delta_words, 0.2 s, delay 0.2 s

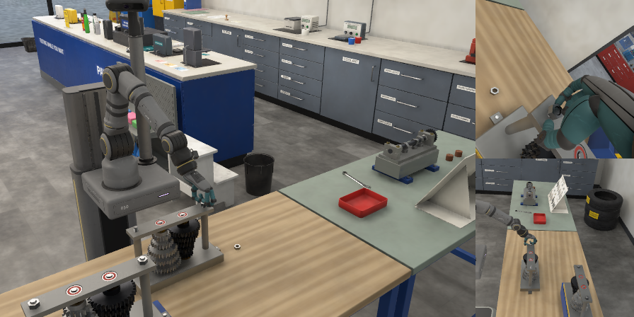R -108 726 1244, -1 100 0, 76 1 -65, 16, tips 14 20 90, 14 60 91, 5 36 62. Base. Camera 1733, 0 41 91, 100 0 0

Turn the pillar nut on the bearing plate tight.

R right 2 up 1 near 1 ccw 43 tipright 1 close 1t500500500i500500500m500500500 B500500500
